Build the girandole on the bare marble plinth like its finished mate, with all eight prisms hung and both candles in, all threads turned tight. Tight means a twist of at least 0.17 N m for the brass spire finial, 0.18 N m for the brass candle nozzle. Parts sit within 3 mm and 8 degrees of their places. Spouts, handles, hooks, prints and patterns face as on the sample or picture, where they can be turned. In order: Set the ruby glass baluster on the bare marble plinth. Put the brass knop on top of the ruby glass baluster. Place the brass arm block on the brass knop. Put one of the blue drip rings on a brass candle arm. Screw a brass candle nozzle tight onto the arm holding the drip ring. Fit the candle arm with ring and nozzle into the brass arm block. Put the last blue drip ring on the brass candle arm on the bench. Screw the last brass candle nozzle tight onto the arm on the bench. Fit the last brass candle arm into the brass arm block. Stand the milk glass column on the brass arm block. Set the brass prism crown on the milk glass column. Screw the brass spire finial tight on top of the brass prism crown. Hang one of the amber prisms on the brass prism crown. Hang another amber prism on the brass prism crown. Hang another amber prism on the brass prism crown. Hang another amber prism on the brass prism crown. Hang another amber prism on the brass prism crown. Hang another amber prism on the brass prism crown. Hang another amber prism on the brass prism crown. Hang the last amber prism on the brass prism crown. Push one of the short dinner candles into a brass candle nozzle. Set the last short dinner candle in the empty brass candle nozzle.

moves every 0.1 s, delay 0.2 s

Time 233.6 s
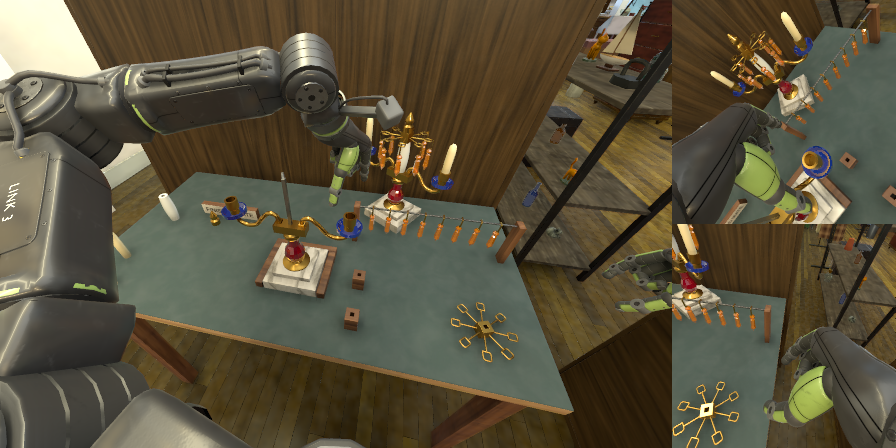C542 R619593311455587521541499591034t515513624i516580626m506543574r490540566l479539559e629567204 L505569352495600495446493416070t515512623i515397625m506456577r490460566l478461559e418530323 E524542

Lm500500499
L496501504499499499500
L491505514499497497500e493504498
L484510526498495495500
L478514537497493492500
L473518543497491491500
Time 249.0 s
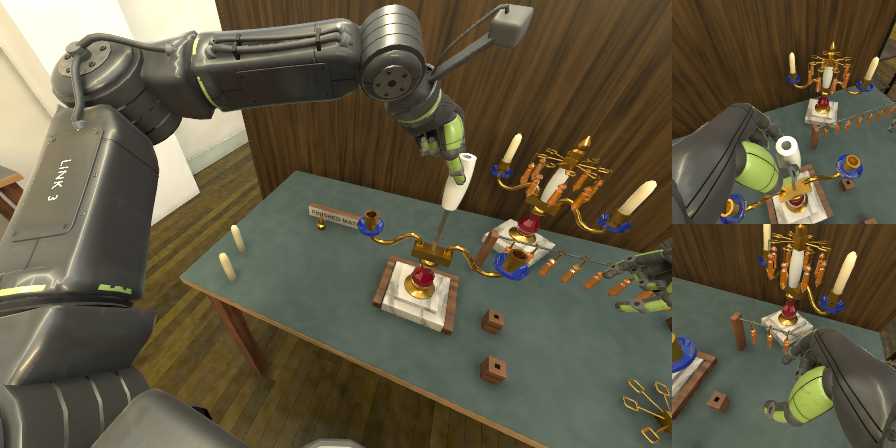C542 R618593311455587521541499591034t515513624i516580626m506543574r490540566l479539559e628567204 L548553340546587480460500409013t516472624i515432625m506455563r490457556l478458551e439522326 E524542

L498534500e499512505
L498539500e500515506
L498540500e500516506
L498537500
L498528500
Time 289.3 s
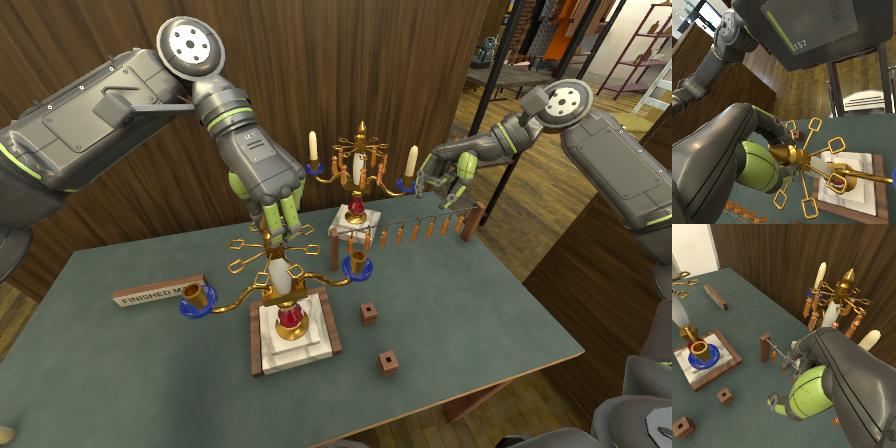C542 R545573349464587465430500571020t515522625i515571626m507544574r490540566l478539560e614566292 L475564315502600500430501571019t516472625i524437625m506439625r490457556l478459551e410543288 E485542

L499499498500500501500
hold
Lm500504498
L499499498501499501500t501492498i499504499m500502499
L499499498501498501500t500501500i500499500m500499500
L499499498500490501500t500502500i500498500m500498500
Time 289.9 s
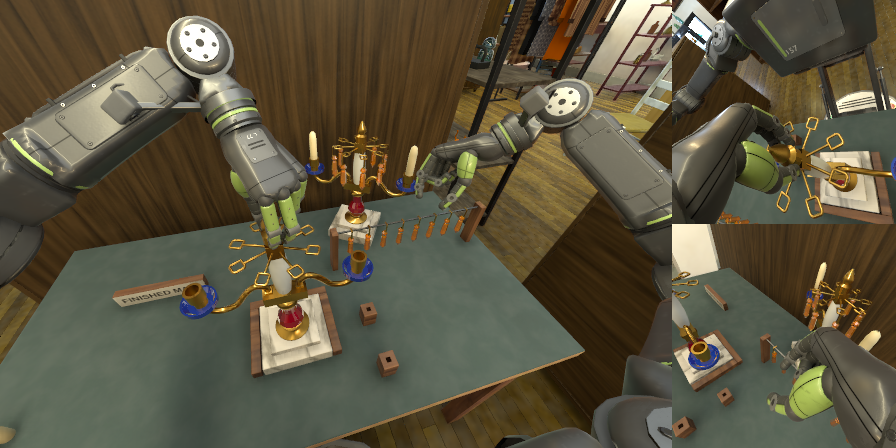C542 R545573349464587465430500571020t515522625i515571626m507544574r490540566l478539560e614566292 L476564315502600499432502573019t516472625i524437625m506439625r489457556l478459551e411543289 E485542

L499499499500479501500t500504500i500496500m500496500
L498499499500466501500t500504500i500495500m500494500r500501502l500501501
L498499499500455500500r501503503l501503503e465493477
L498499499501449500500t500500499m500496501r500502506l501502505
L498499499501447500500r500501504l501501503
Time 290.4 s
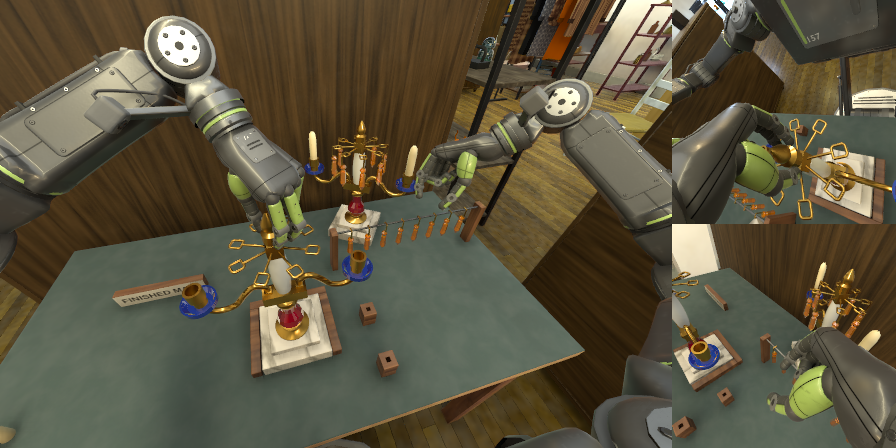C542 R545573349464587465430500571020t515522625i515571626m507544574r490540566l478539560e614567292 L475564315500600499409500542029t515477625i524432625m506433625r490458557l478459552e400541282 E485542

L499499499501448499500t500498500r500500503l500500502
L500499499500449499500r500500502l500500502e483473474
L500499499500450500500r500500502e493462476
L499499499500451500500r500500502
L499499498500452499500r500500502l501500502e512461487
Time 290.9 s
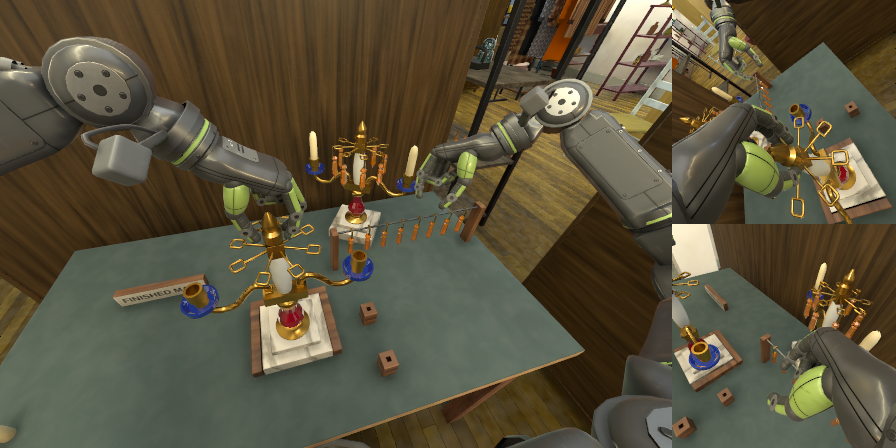C542 R545573349464587465430500571020t515522625i515571626m507544574r490540566l478539560e614567292 L475564316500600500414500449030t516476625i524431625m506431626r490460563l478461557e389528268 E485542

L499499498500451499500r500500502
L499499499500449500500
L499499499500448500500r500500501l500500501
L499499499500447500500e547466507
L499499499500447500500
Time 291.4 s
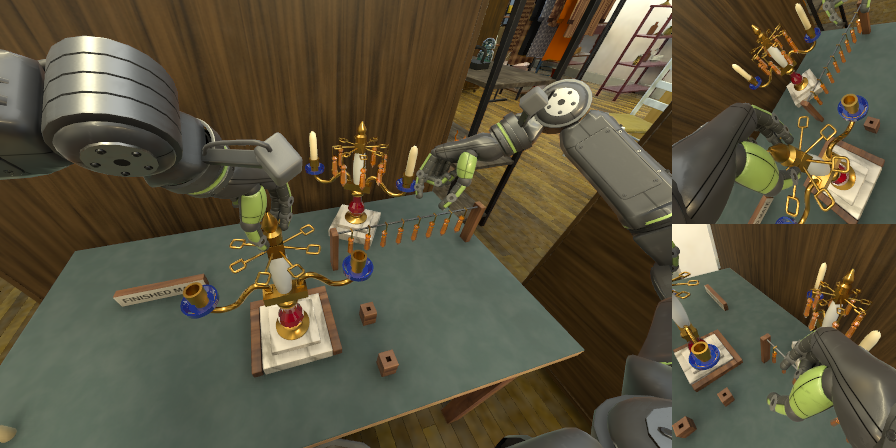C542 R545573350464587465430500571020t515522625i515571626m507544574r490540566l478539560e614567293 L475564316500600500489500401030t516476625i524431625m506431626r490460566l479461559e401509266 E485542

L500499498500446500500
L500499498500447500500e554483508
L499499498499450500500e551486504
L500499498500459500500
L500499498500471500500
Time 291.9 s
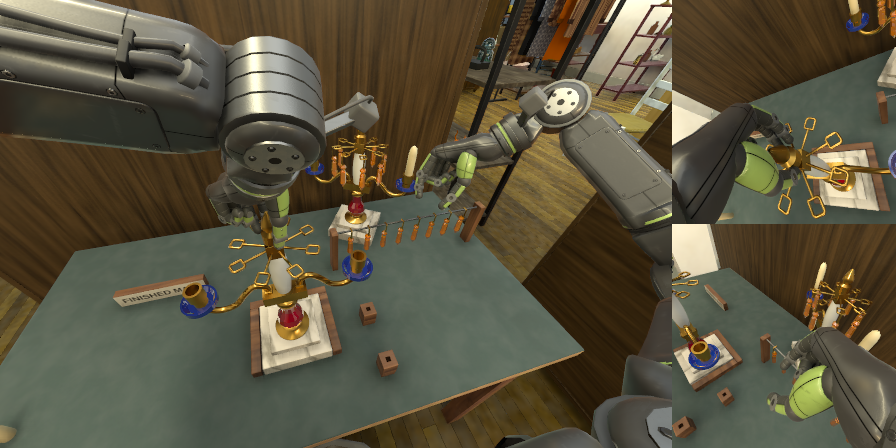C542 R545573349464587465430500571020t515522625i515571626m507544574r490540566l478539560e613567293 L475564316500600501577500436030t515476625i524431625m506431626r490460566l479461560e428497269 E485542

L499499498500485500500
hold
hold
hold
L500500499500501500500t500494500i499505500m501506500
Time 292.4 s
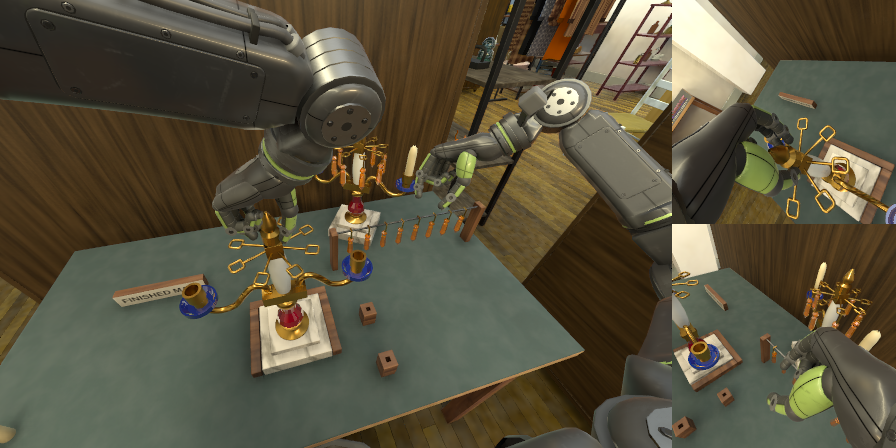C542 R544573349465587465430500571020t515522625i515571626m507544574r490540566l478539560e613567293 L475564315500600501595500468030t515476625i524431625m506431626r490460566l479461560e434497271 E485542

L500500499500504500500
L499499499500514500500t500494500i500506500m500506500
L498499499500525500500t500500499i500506500
L498499499500538499500i500506500m500501499e470501492
L498499499500548499500t499496499i500501500m500502499
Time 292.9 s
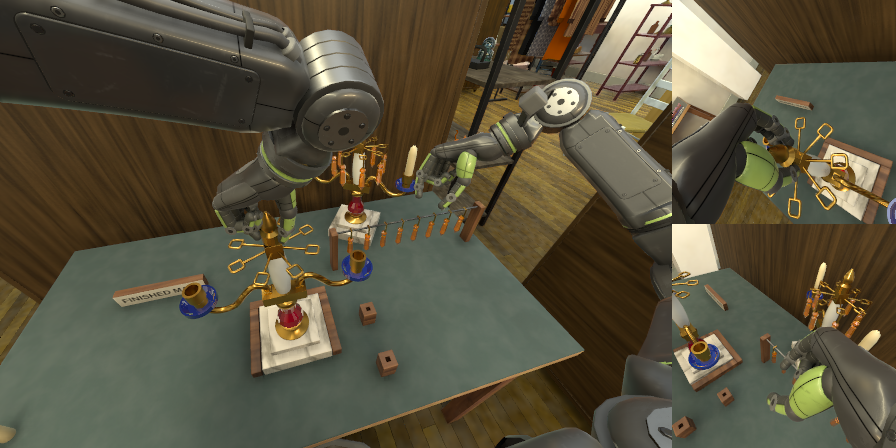C542 R544573349464587465430500571020t515522625i515571626m507544574r490540566l478539560e613567292 L475564315500600501589500454022t516473625i524436626m506436626r490460566l479461560e429497270 E485542

L499499498500552500500t500488498i499502499m500504499r500500499l500500499
L499499498500552500500t500482496i499505498m500507498r500500497l501500497e451519492
L499499499500553500500t500480495i499508497m500509497
L499499499500553500500t500482495r500500497l501499497
L499499499500551499500m499509496r500500497l501499497e459535496
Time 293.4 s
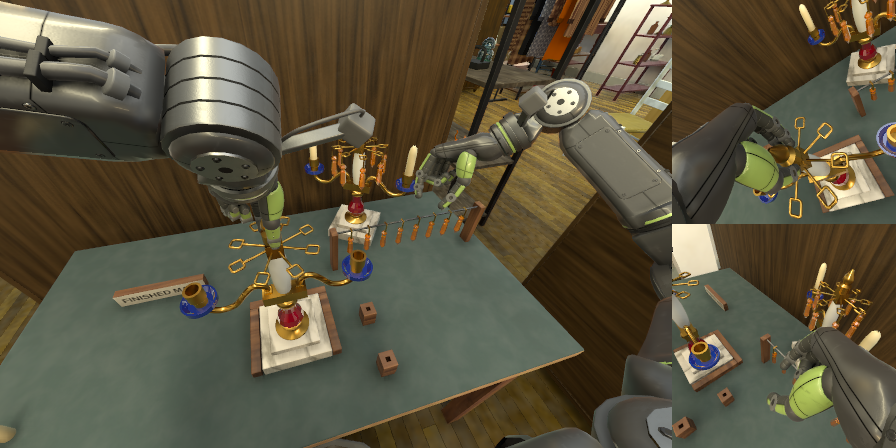C542 R544573349464587465430500571020t515522625i515571626m507544574r490540566l478539560e613567293 L475564316500600500519500402019t517472625i524437626m507437626r490460564l479461558e404505265 E485542

L499499499500549499500t499483495i498508497
L499499499500548499500r500500497l500500498
L499499500500548499500
L499499500500549499500r500499497l500500498
L499499500500550499500
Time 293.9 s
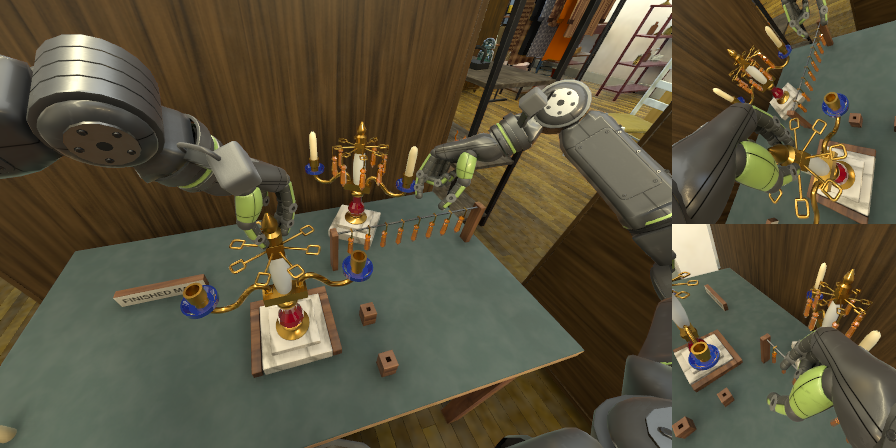C542 R545574349464587465430500571020t515522625i515571626m507544574r490540566l478539560e614567292 L475564316500600500433500426019t516471625i524438625m506437625r490460560l479460554e389525266 E485542

L499499500500551499500
L499499500500552499500r500499498l500499499
L500499500500553499500
L500499499499553500500e538509530
L500499499499548500500r499499499l500499499
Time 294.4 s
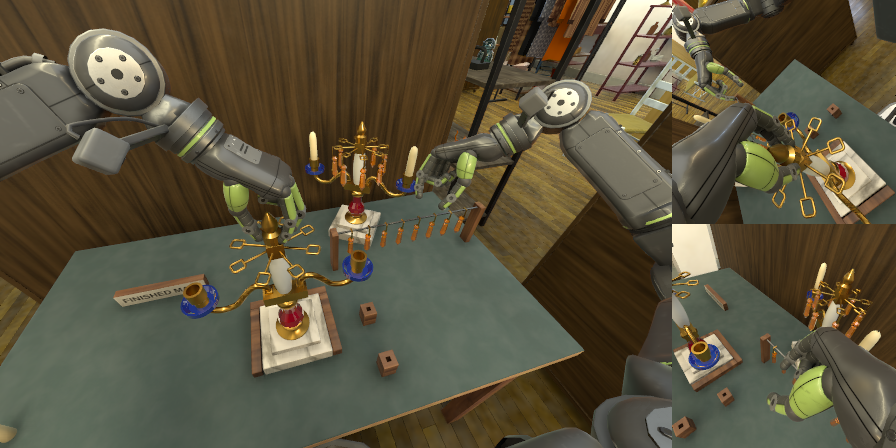C542 R545574350465587465430500571020t515522625i515571626m507544574r490540566l478539560e614567293 L475564316500600501401500511019t517471625i524437625m506437625r490459557l479460552e397540280 E485542

L500498499500539500500
L500498499500526500500
L500498499499512500500
hold
hold
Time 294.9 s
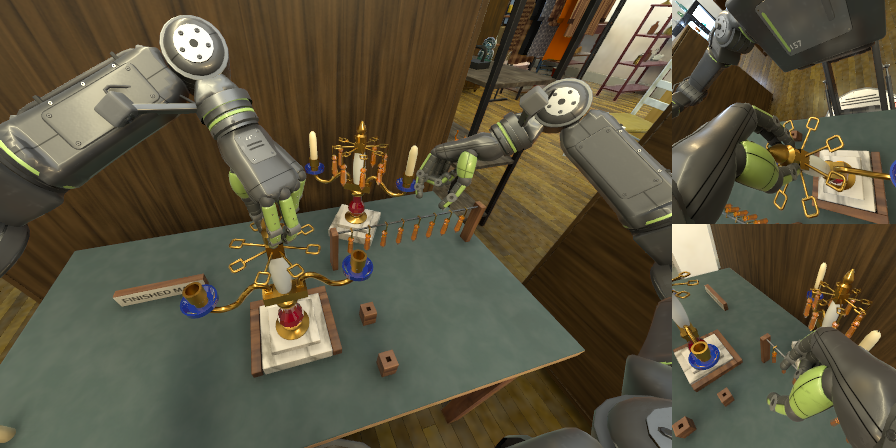C542 R545573349464587465430500571020t515522625i515571626m507544574r490540566l478539560e614567292 L475564315500600500431500572019t517471625i524437625m506437625r490458556l478459551e410542289 E485542

L500499498500499500500t499487496i499506498m500507497r500499500
L500499498500496500500t499496499i500502499m500502499r500499500
L500498499500486500500t500501500i500499500m500499500r500501500
L500499499500475500500t500503500i500496500m500497500r500501500e479497488
L499499499500462500500t500504500i500495500m500495500
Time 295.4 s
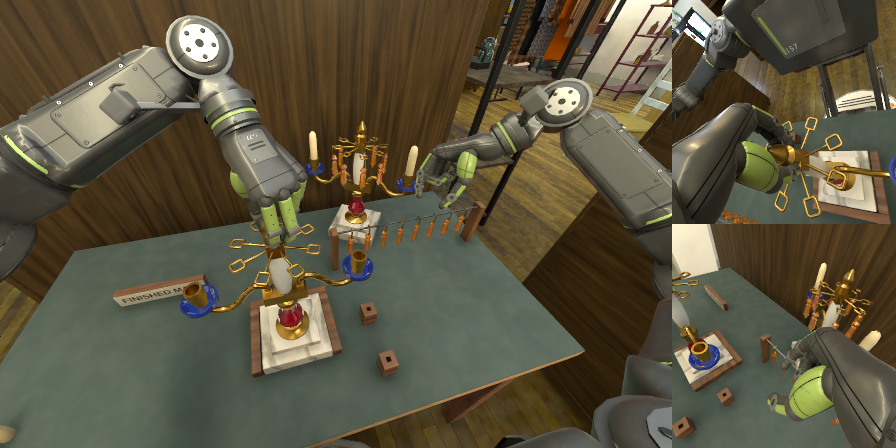C542 R545573349464587465430500571020t515522625i515571626m507544574r490540566l478539560e614567292 L475564315500600500428500569020t516472625i524437625m506436625r490457556l478459551e408542288 E485542

L498499499500452500500t500504500i500494500m500494500r500501504l500501504
L498499498500448499500t499502500i500496500m500496500r500501503l500501503e464488470
L499499498501447499500t499500500i500499500m500499500r500501507l501502506
L499499499500448500500l500500503
L500499499500450500500l500500503e489466474
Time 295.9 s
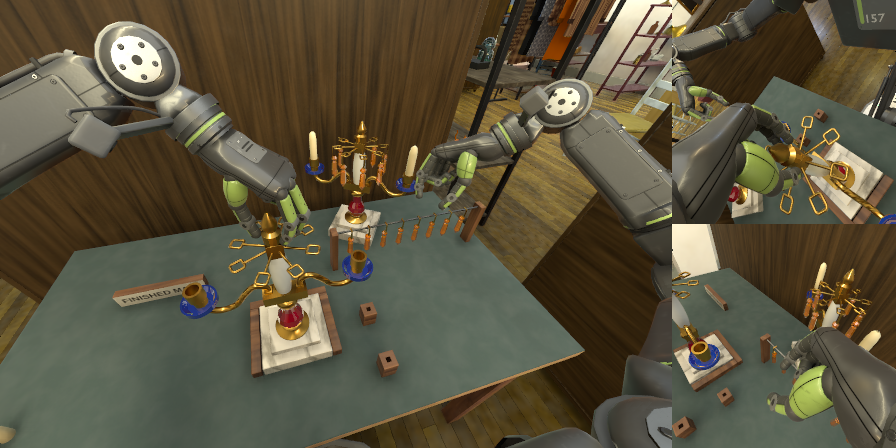C542 R545573349464587465430500571020t515522625i515571626m507544574r490540566l478539560e614567292 L475564316500600500401500486032t516477625i524430625m506430626r490459560l478460554e391536274 E485542

L500499499500451500500r500500502l500500502
L499498498500453499500r500500502e507460481
L499499498500453499500r500500502
L499499499500452500500l501500501
L499499499500451500500
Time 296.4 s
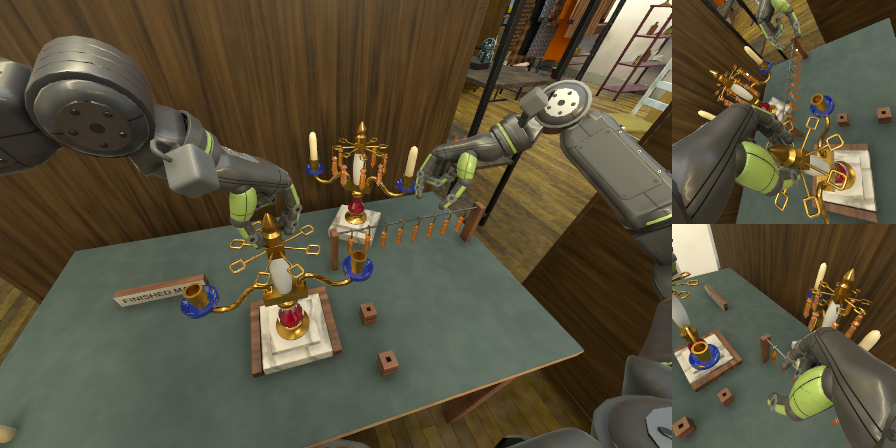C542 R545573349464587465430500571020t515522625i515571626m507544574r490540566l478539560e614567292 L475564316500600500442500418030t515476625i524431625m506431626r490460565l478460558e392516263 E485542

L499499499500449500500e543463503
L499499498500448500500
L499498498500447500500
L500499498500446500500e555480509
L500499498500446500500
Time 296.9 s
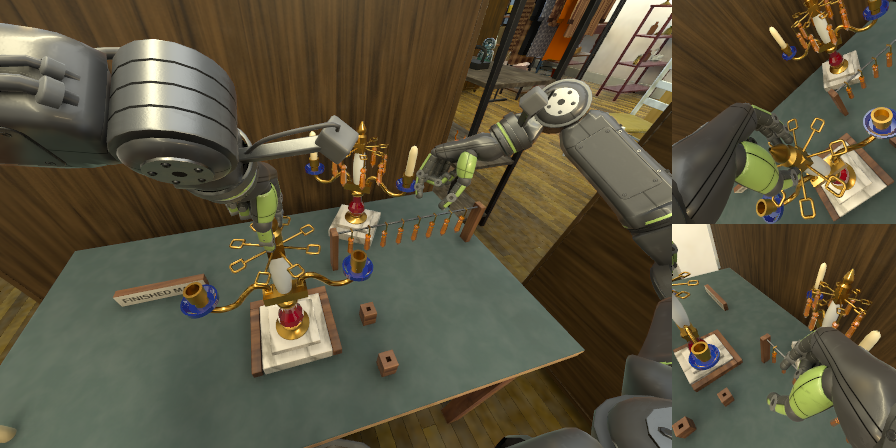C542 R545573350464587465430500571020t515522625i515571626m507544574r490540566l478539560e614567293 L475564316501600500532500405030t515476625i524431625m506431626r490460566l479460559e414499265 E485542

L500499498500452500500e547493508
L499499498500461500500e538495504
L499499498500474500500
L499499498500488500500
hold
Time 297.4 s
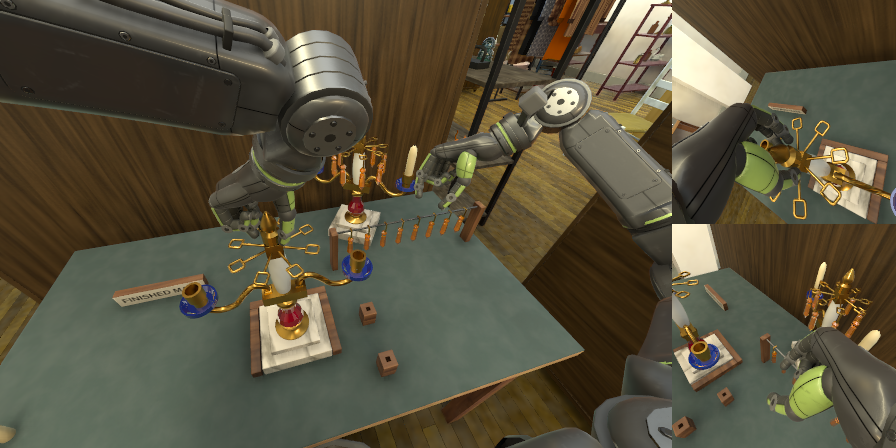C542 R544573349464587465430500571020t515522625i515571626m507544574r490540566l478539560e613567292 L475564315500600501593500462030t515476625i524431625m506431626r490460566l479460559e435494268 E485542

hold
hold
L500499499500502500500t500493500i500504500m500505500
L500499499500504500500
L499499499500513500500t500494499i500505500m500506499
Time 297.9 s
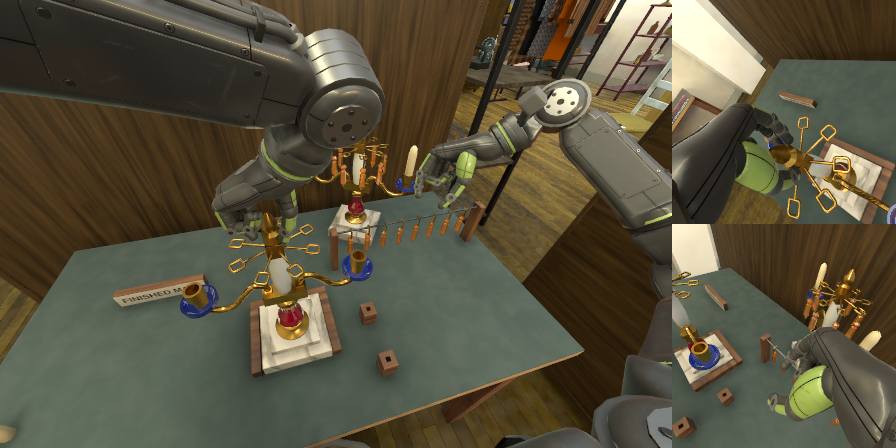C542 R544573349464587465430500571020t515522625i515571626m507544574r490540566l478539560e613567293 L475564315500600500595500468030t515476625i524431625m506431626r490460566l479460559e436495268 E485542

L499499499500525500500t500500499i500505500m500506500e483498494
L498500499500538500500t500497499i499500500m500501500
L499499499500548499500t500491498i499502499m500502499
L499499499500552499500t501484496i499504498m500503497r500500497l500500498e450512492
L499499499500552500500t501481495i499507498m500506497
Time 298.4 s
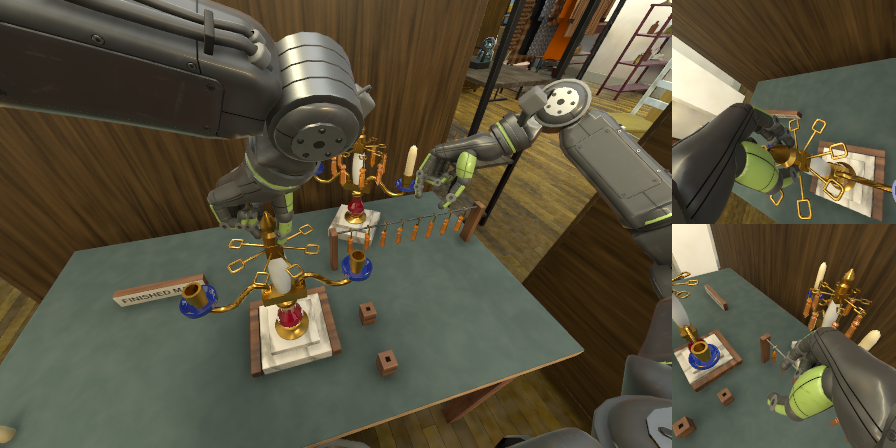C542 R544573349464587465430500571020t515522625i515571626m507544574r490540566l478539560e613567293 L475564315500600500571500429022t516473625i524435626m506437626r490460566l479460559e422495266 E485542

L499499499500553500500i499507498r500500497l501500497e449525493
L499499500500553499500t500484495i499508498r500500497
L499499500501551499500m500507498l501499498
L500499500501549499500r500500497l500500498
L500499500500547500500l500500498
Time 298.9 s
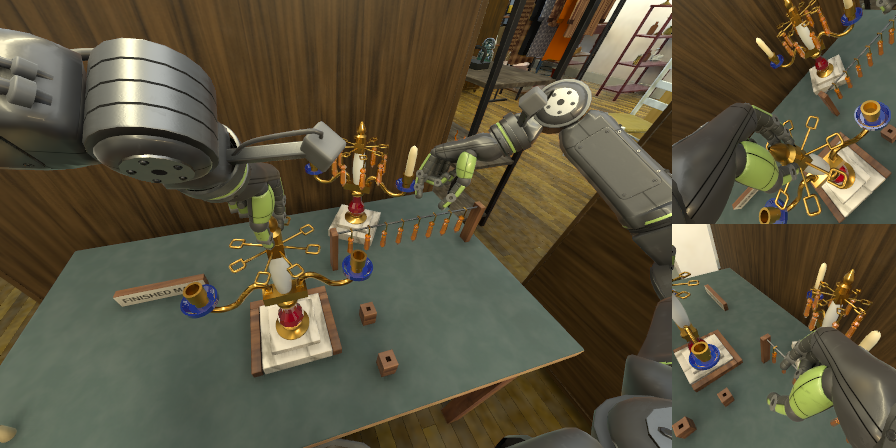C542 R545573350464587465430500571020t515522625i515571626m507544574r490540566l478539560e614567293 L475564316500600500471500404019t516470624i524435625m506437625r490460561l479460555e396510263 E485542

L500499499500546500500r500499497l500500498
L500499499500547499500
L500499499500547500500r500499498l500499498
L500499499500548500500
L500499498500551500500r500499498
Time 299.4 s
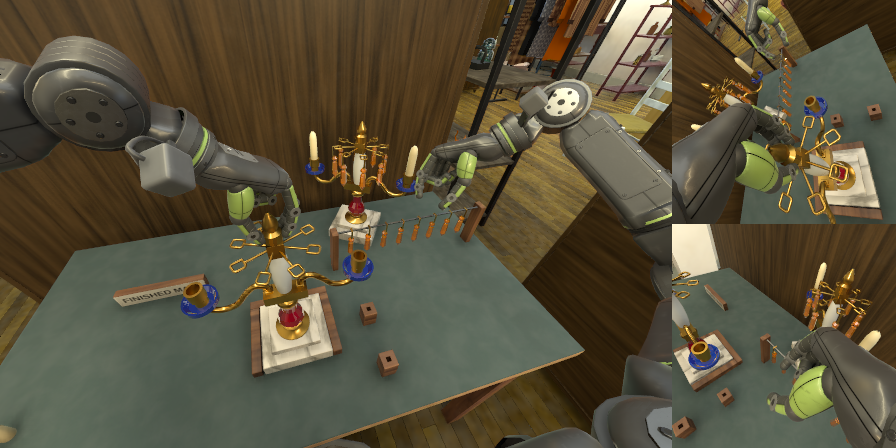C542 R545573349464587465430500571020t515522625i515571626m507544574r490540566l478539560e614567292 L475564316500600500408500461019t515470624i524435625m506437625r490459558l479460553e389530269 E485542

L500499498500553500500e528518530
L500499498500553500500
L500499498500549500500
L500499497500541500500e533501520
L500499497501529500500
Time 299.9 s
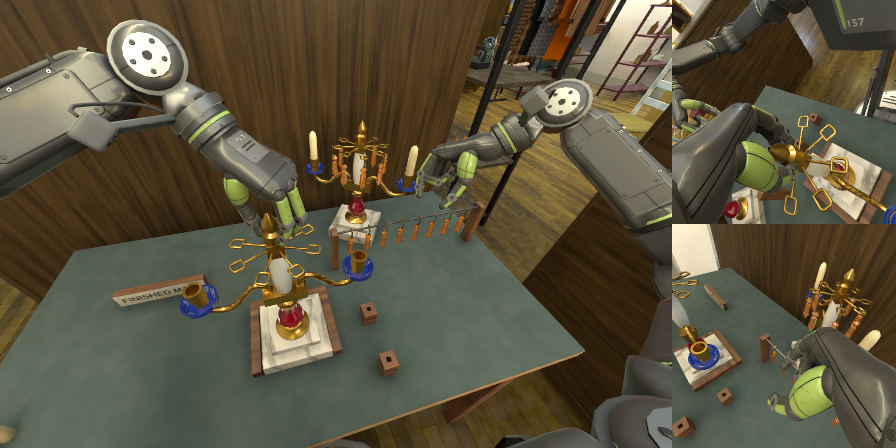C542 R545573349464587465430500571020t515522625i515571626m507544574r490540566l478539560e614566292 L475564315501600500411501545019t515470624i524435625m506437625r490458556l478459551e404540285 E485542

L500498498501514501500
hold
hold
L499499498t502486496i499506498m500505497r499499499l500499499
L499499498500496500500t501494499i499502499m500502499r500499500l500499500
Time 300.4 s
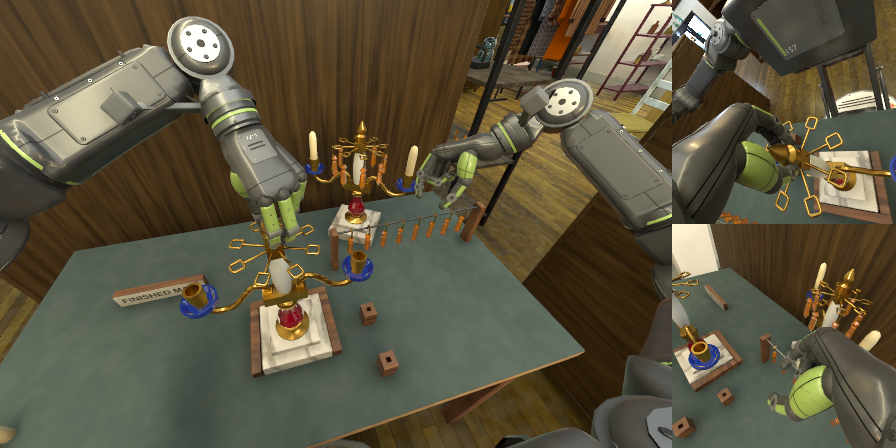C542 R545573349464587465430500571020t515522625i515571626m507544574r490540566l478539560e614566292 L475564315501600500432501573019t515471624i524436625m506437625r490458556l478459551e410540288 E485542

L499499498500486500500t500501500i500499500m500499500r500501500l500500501
L499499498500474500500t500503500i500497500m500497500r500501500l500501501
L499499499500462501500t500504500i500495500m500495500
L499499499500452500500i500497500m500496500e465490474
L499499499501448500500
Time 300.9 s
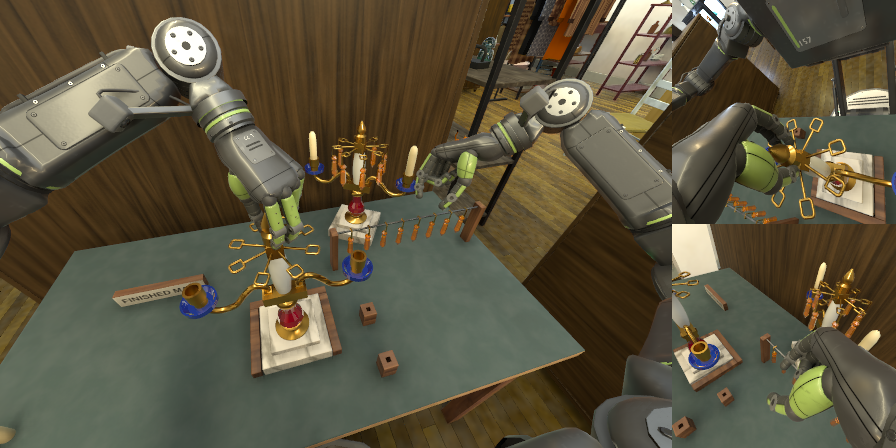C542 R545573349464587465430500571020t515522625i515571626m507544574r490540566l478539560e614567292 L475564315500600499410500544026t514474625i524433625m506434625r490458556l478459552e402540283 E485542

L498499499501448500500m500499500r500500502l501500501
L499499499500449499500m500499500e480475471
L499499499500451499500r500501506l501502505
L499499499500452500500i500499500r500501504e499461476
L499499498500453500500l500501503
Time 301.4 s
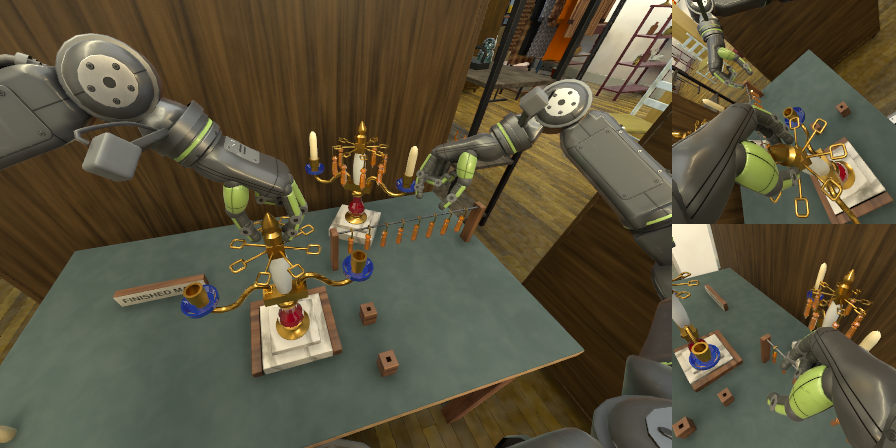C542 R545573349464587465430500571020t515522625i515571626m507544574r490540566l478539560e614567292 L475564316500600500408500460030t515476625i524431625m506431625r490459558l478459553e389528268 E485542

L499498498500453500500r500500502l500500502
L499499499500453500500r500500502e526460492
L499499499500451500500r500500502l501500502
L500499499500449500500r500500502
L500499499501447500500r500500502l500500502e551467504
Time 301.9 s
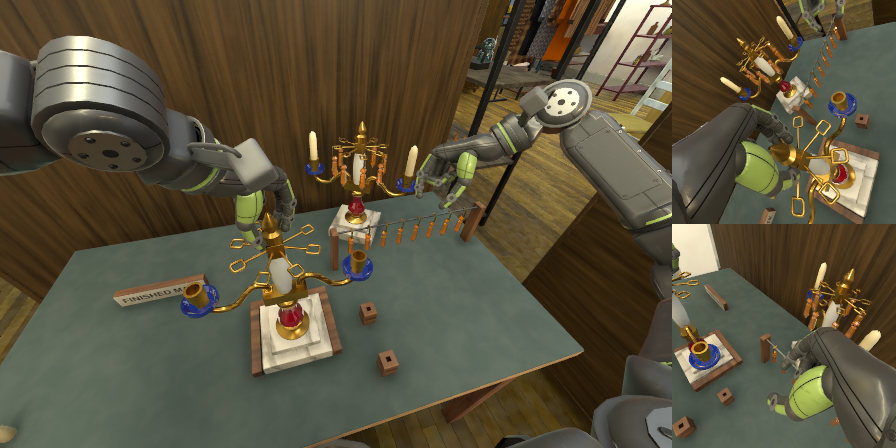C542 R545573349464587465430500571020t515522625i515571626m507544574r490540566l478539560e614567293 L475564316500600500473500404030t515476625i524430625m506431625r490460563l478461558e400506262 E485542

L499499499501447500500r500500502l500500501
L499498498500447500500e555480507
L499499498500447500500
L500499498500451500500
L500500498500460500500e537499509
